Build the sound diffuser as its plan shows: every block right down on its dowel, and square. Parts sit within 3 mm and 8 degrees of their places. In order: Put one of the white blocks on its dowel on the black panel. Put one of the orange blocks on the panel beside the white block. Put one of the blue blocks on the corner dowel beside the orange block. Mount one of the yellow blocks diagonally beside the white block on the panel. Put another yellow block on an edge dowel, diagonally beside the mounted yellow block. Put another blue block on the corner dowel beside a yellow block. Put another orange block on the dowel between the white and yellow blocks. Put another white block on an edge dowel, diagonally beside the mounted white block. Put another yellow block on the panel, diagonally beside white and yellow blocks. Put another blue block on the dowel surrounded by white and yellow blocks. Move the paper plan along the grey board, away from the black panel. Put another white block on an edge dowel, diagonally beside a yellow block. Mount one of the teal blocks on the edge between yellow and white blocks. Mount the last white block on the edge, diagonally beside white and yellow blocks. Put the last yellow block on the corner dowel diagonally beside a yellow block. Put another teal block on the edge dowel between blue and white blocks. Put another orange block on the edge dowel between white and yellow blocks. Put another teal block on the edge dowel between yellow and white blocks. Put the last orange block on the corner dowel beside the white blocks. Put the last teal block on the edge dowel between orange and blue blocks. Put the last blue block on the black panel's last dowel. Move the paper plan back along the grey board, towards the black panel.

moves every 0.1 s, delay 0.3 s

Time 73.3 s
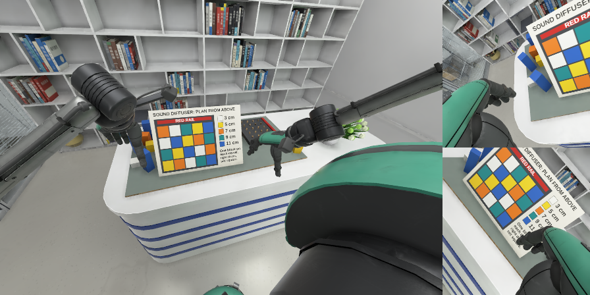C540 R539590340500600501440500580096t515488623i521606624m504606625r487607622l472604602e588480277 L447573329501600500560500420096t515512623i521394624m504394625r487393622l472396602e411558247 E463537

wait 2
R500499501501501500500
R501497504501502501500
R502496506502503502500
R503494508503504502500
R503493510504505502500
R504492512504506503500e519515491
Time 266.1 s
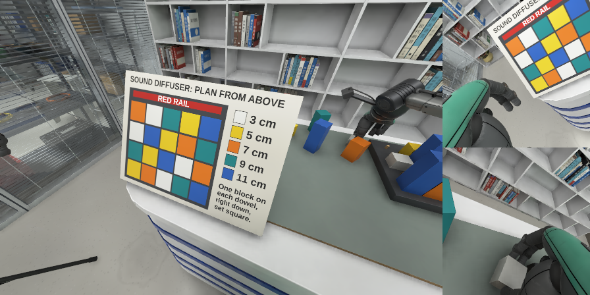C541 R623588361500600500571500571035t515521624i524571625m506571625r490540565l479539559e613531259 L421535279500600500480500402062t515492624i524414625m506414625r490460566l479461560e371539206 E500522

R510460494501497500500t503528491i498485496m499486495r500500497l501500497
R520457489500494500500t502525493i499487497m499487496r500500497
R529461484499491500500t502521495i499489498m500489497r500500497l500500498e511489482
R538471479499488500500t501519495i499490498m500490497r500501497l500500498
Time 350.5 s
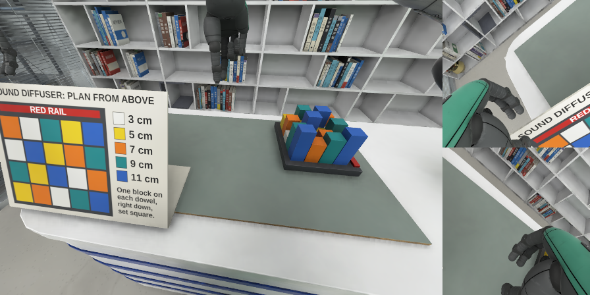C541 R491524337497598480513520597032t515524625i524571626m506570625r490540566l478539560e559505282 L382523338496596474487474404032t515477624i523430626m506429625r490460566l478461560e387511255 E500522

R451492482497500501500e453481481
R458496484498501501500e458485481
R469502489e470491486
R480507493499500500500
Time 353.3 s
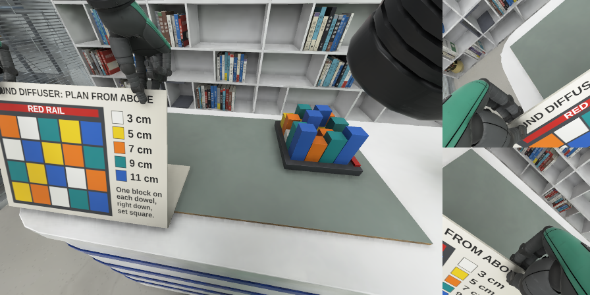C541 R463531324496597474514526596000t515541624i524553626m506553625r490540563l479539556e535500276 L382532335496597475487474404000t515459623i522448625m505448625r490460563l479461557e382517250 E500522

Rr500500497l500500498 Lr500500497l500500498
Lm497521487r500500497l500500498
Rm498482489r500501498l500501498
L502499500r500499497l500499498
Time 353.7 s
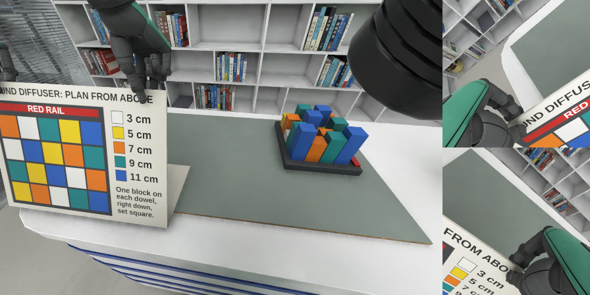C541 R463531324496597474514526596000t515541624i524553626m506553625r490540560l479540554e535500277 L381532335496597475487474404000t516460623i523448625m507448625r490460561l479461555e382517250 E500522

hold
Rr499501499l500501499
Lr499499499l500499498
hold
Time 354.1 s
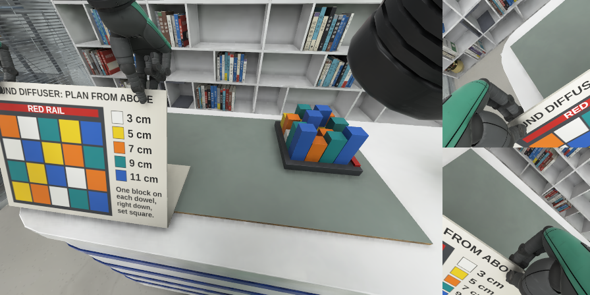C541 R463531324496597474514526596000t515541624i524553626m507553625r490541558l479541552e536500277 L382532335496597475487474404000t516460623i524448625m507448626r491459557l479460553e382516250 E500522

R500499499i494476488r500501499 L501499499
R500497495 L501497494r500498499
R499494489 L500494488
R498490479e504488495 L499489479
R496486471e505480489 L497486471
R495485464e505479488 L496484464
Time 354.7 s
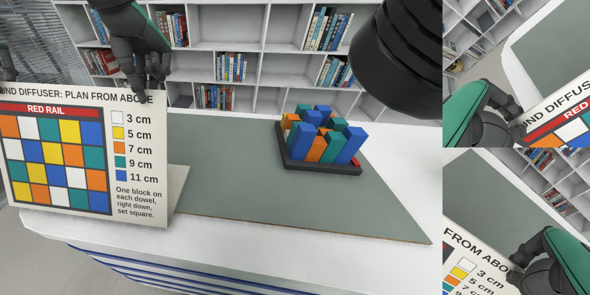C541 R463531323496596474514526596000t515541624i524553626m507553625r490542556l478541551e536499276 L382531334496597475487474404000t516460623i523448625m507448625r490457556l478459551e381517248 E500522

R495485461e504482489 L496485461
R496487464500500499500e503484489 L497486464
R497488471e501484488 L498488470
R500490483e501489491 L501489483
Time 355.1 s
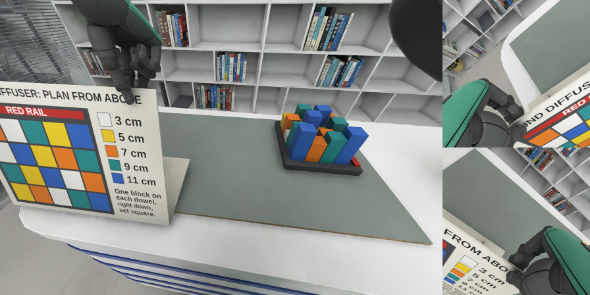C541 R461526312496597475513526596000t515541624i523552626m507553625r490542556l478541551e539492272 L380527322496597475487475404000t515460624i523449625m507449625r490457556l478459551e377519239 E500522

R505491495e503493495 L506491496
R511494503 L512494504
R516497505 L517496506i495519490l500499500
R521498504 L522498506
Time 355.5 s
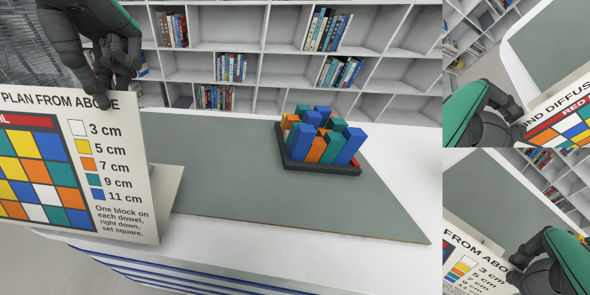C541 R461521302496597475514525596000t515541624i523552626m507553625r490542556l478541551e540487269 L380522313496597475487475404000t515460624i523449625m507449625r490457556l478459551e375520235 E500522

R526498504 L527498506500501500500
R531499506500501500500t506539477i494476487m498484490r500501499 L532498508e504494506
R534499507 L535499509e505492509
R536499508 L537499510500501500500e506492510
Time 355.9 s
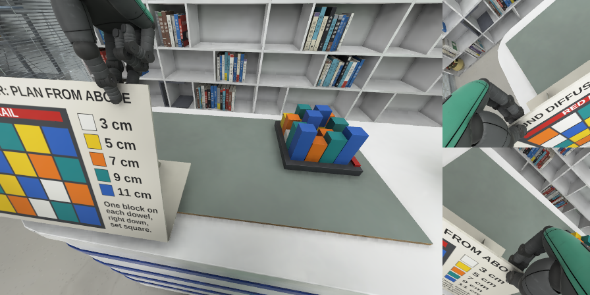C541 R467520303496597475514526596000t515541624i523552626m507553625r490542556l478541551e547487270 L386521315496597475487475404000t515460624i523449625m507449625r490457556l478458551e376519238 E500522

R538499507499501500500 L539499510
R539499508e534502498 L540498510500501499500
R539499508500501500500e533502496 L540498510500501499500
R538498507e531502495 L539499510500501500500
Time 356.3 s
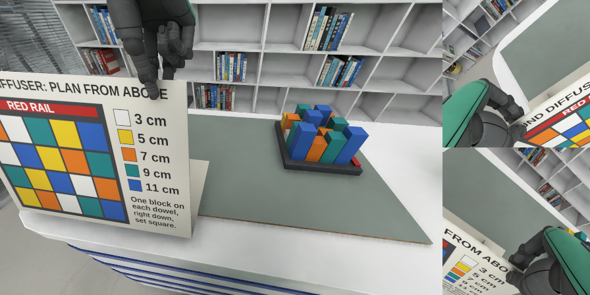C541 R480520306496597475515525596000t515541624i523552626m506553625r490543556l478541551e560487271 L400521318495597475485474404000t515460624i523449625m507449625r490457556l478458551e378515241 E500522

R536499506 L537500509
R534499507500501499500 L535499509500501500500
R531500506 L532499508
R526499505 L527499507
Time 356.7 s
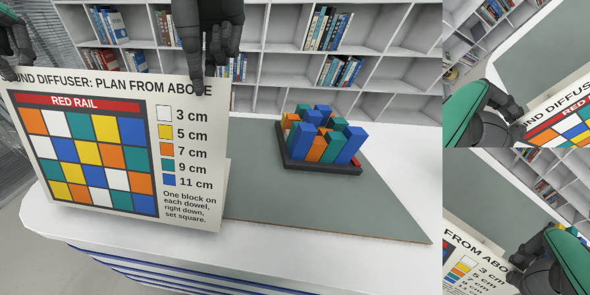C541 R498520309495597475516525595000t515541624i523552626m506553625r490543556l478541551e573489269 L417521323495597475484474405000t515460624i523449625m507449625r490457556l478458551e382512248 E500522

R522499504499500500500 L522499506
R516499503 L516499504
R511500502 L512499502
R506503501500500500500i493475486 L506502501
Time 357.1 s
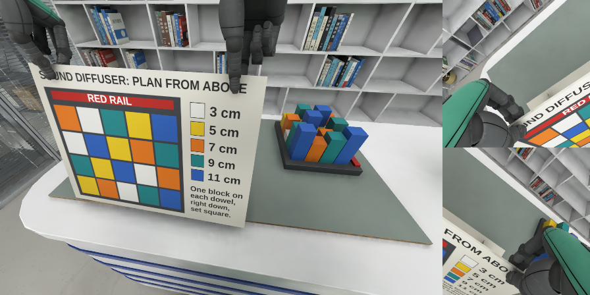C541 R508521311495597475517525595000t515541624i523552626m506553625r490543556l478541551e582491268 L427521326495597475483474405000t515460624i523449625m507449625r490457556l478458551e386510253 E500522

R503506501 L503506502
R502508508 L502508508
R503508517e497502503 L503507517
R505508529 L505508528e514496516
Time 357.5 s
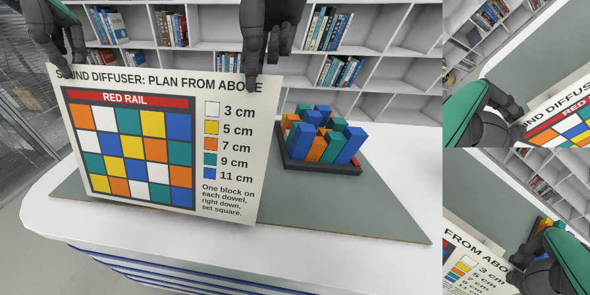C541 R512522312495597475518526595000t516541624i524552626m506552625r490543556l478541551e585493267 L432523327495597475483474405000t515460624i523449625m507449625r490457556l478458551e387510254 E500522

R506508536 L507509536e519495520
R507510540 L507510540e523496524
R506512540 L507511540e525498525
R505512534 L506511534e522500520
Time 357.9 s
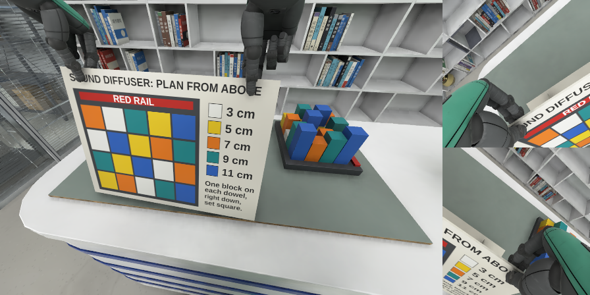C541 R513525320495596474518526595000t516541624i524552626m506552624r490543556l478541551e583494269 L433525335495597474483474405000t515460624i523449625m507449625r490457556l478458551e392509260 E500522

R504510527t505539477m499485491 L505510527e518500515
R503507518 L503506518
R502504511 L502503511
R500502505 L501501505
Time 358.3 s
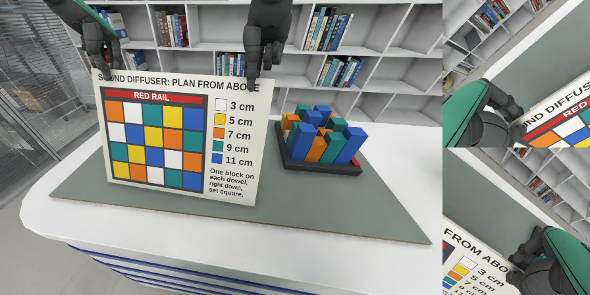C541 R516530336495596474518527595000t516541624i524552626m506553625r490543556l478541551e579498273 L436531351495596474483473405000t515460624i523449625m507449625r490457556l478458551e401509268 E500522

hold
hold
hold
R500499500t502521491i496486494m500492496 L500498500t502480492i497510496m498511494
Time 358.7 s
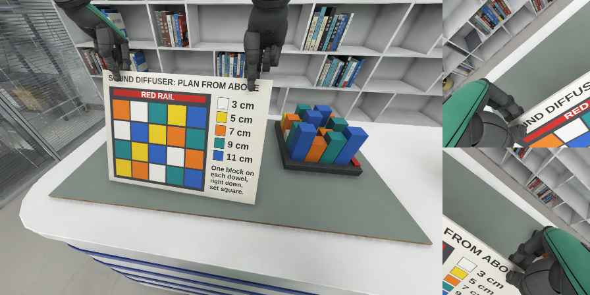C541 R517531339495596474518526595000t515541624i524552626m505553625r490543556l478541551e578499274 L437532354495596474483474405000t515460624i524449625m507449626r490457556l478458551e403509270 E500522

R500498500t500499500i500499500m500499500 Lt500501500i500501500m500501500
Ri500501500m500501500 Li500499500m501499500
Rt500499500i499502500m500502500 L499498499t501501500i501499500m501499500
Rt500500499i500502499m500502499 Lt500501499i500498499m501498499
R500498500t500498499i500502499m500503499 L500497500t500502499i500498499m500498499
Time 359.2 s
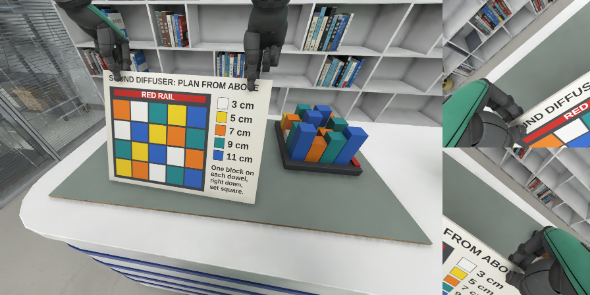C541 R517531339495597474518526595000t515539625i525553626m505553625r490543556l478541551e578498274 L437532354495597474483474405000t515462624i523448625m505448626r490457556l478458551e403509270 E500522

R500496500t500492499i500509499m500508500r500500503l500500502 L500496501t500508500i501491500m500489499r500502503l500502503
R500493501t500487500i499515500m500514501r500499504l500499503 L500493501500501500500t500513501i501483500m500485500r500501503l500501503
R501489502t500485501i501519499m501517501r500498507l501498506 L500489502t500517501i500482500m500483500r500502506l501502506
R501485504t500486500i499515499m501515500 L501485503t500513500i499486500m500487500r500501504l501501503
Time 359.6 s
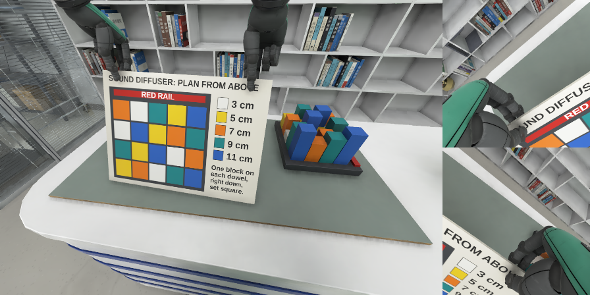C541 R517531339495597475518526595004t515537624i525556625m505557624r490543556l478541551e578498274 L437531354495597475483474405004t515464623i524445625m507445626r490457556l478458551e404509271 E500522

R501481505t500491500i499508500m501508500r500500504l500500503 L501481504
R501480505i499502501r500500502l500500502 L501480504t500503500r500500502l500500502
R500486502r500500502l500500502 L501486503r500500502
Lr500500502
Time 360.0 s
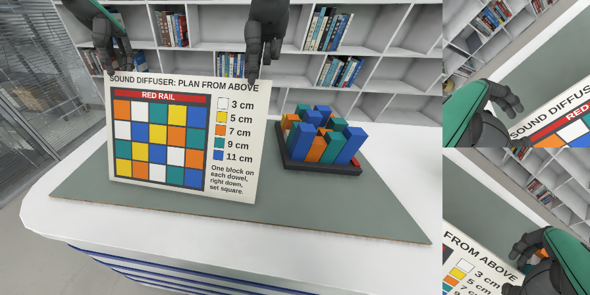C541 R517525341495597474518526595042t515519624i524577625m506576625r490541563l479540557e575497275 L437526356495597475482474405042t515482624i524424625m507425625r490459562l478460556e408506272 E500522

Rr500500502 Lr500500502l500500502
Rr500499501
hold
L500499499r500501501l501501501
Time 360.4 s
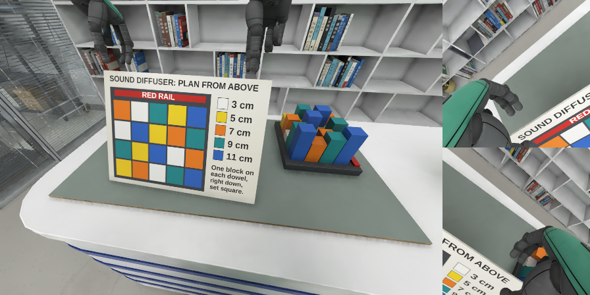C541 R517522342495597474518526595044t515517624i524576626m506577625r490541565l479539559e573496275 L437522356495597475482474405044t515483624i524424625m507424625r490459564l478460558e411505273 E500522

hold
L499499499
hold
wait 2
R500491494t500495500i500506500m500505500 L499491493t500506500i500494500m500494500
